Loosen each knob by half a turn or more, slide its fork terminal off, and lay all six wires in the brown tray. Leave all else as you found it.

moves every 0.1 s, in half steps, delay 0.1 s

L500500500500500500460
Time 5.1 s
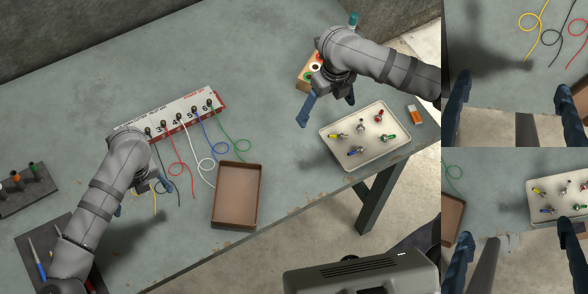C561 R564849468500600500589500546124e639798433 L452871418500600500589500546124e423818341

R505500497 L515502509500502500460
R513500494 L539506521500504500460
R524500490 L568510538500512500460
R529500486 L590516550500522500460
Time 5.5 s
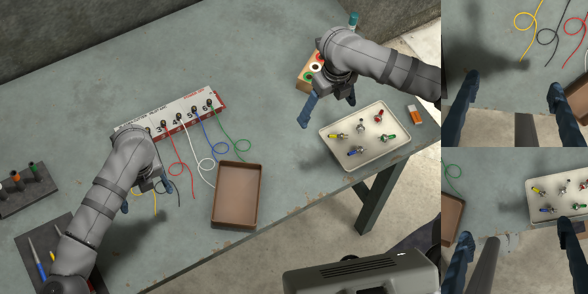C561 R566849467500600500589500546124e640798433 L455872420500600500590500544090e424818343

R534500483 L605520559500530500460
R538500481 L612526562500534500460e581526577
R541500479 L615532563500536500461e589532574
R546500479 L613540564503536501500e596536570
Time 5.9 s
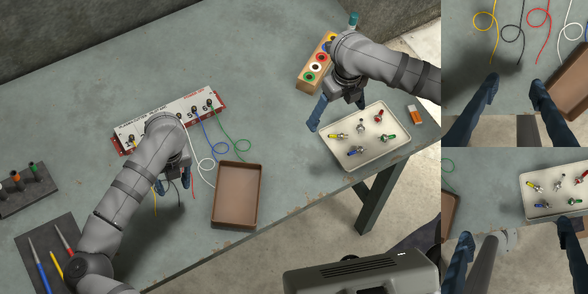C561 R571849464500600500589500546124e645798430 L473875430500600499596500529036e434820355

R546500479 L609552562503536501500e598540562
R546500479 L602566557503536501500
R541500479 L582578545502538499500
R538500481 L559588534502538499500
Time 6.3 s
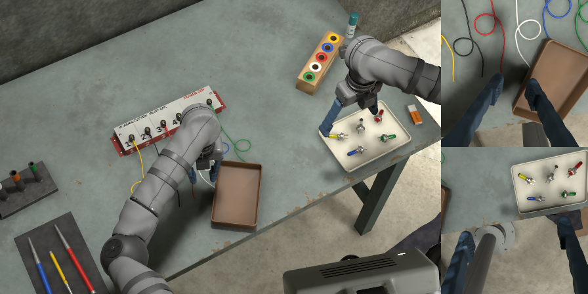C561 R579849461500600500589500546124e653798426 L490884441500600499600500508034e450827366

R534500483 L533582519503530501500
R529500486 L515570509503520501500
R521500489 L505548504503512501500
hold
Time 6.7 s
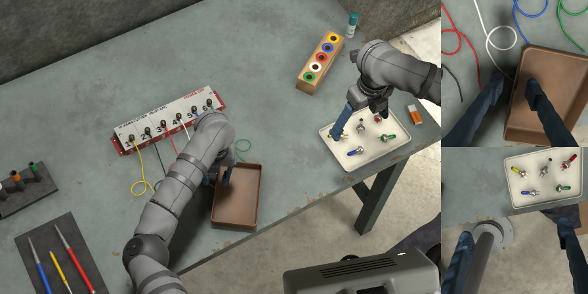C561 R585849458500600500589500546124e659798423 L496897444500600499600500491034e461834369

R505500497
L500502500
hold
hold
L500500500500500500466
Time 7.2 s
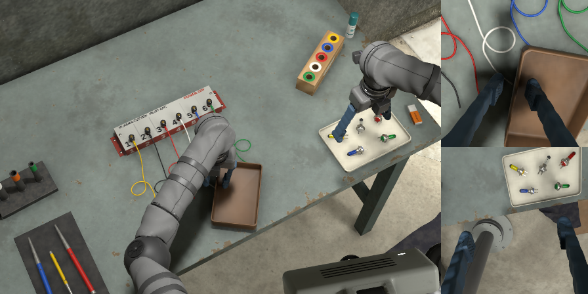C561 R586849458500600500589500546124e660798422 L496899444500600500599500490034e461836368

hold
hold
hold
hold
hold
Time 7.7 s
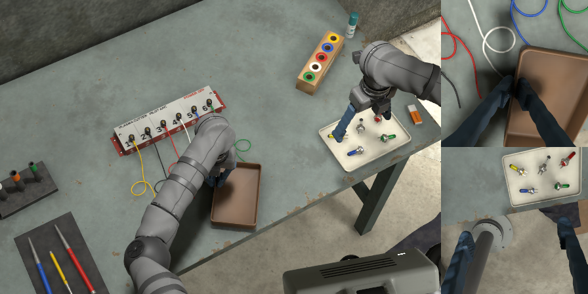C561 R586849458500600500589500546124e660798422 L496899444500600500599500490002e461836368

L502498499
L507494500500502500500
L514488500500508500500
L526488500500520500500
L537490498500530500500
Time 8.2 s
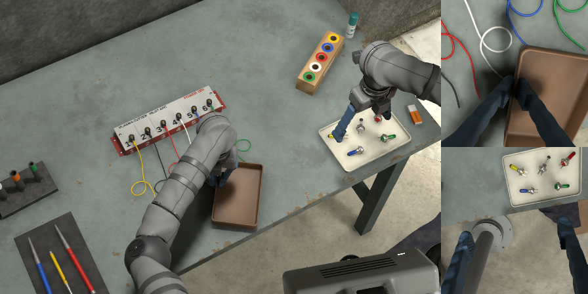C561 R586849458500600500589500546124e660798422 L498898444500600500599500487002e462836369

L546494497500538500500
L551498499500540500500
L548504498499542498500
L542510500499540498500
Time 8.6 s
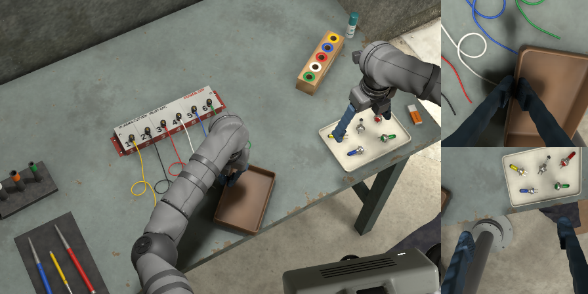C561 R586849458500600500589500546124e660798422 L505897444500600500594500466002e465836370

L528514499499530498500
L519514500500518500500
L509510499
hold
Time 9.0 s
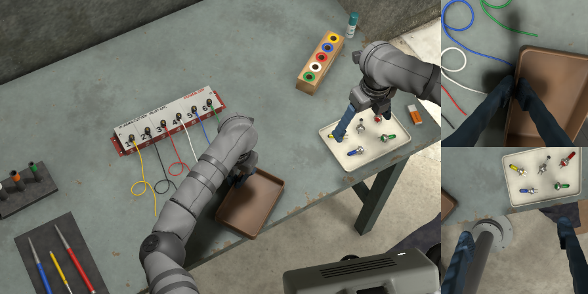C561 R586849458500600500589500546124e660798422 L510900444500600499587500451002e469837371

L502502499502502499500
hold
hold
L500500500502500499527
L498502501500500500500
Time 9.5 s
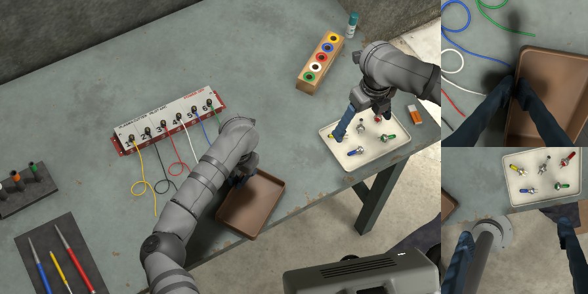C561 R586849458500600500589500546124e660798422 L511900444500600500587500450002e469838371

hold
hold
hold
L500486500
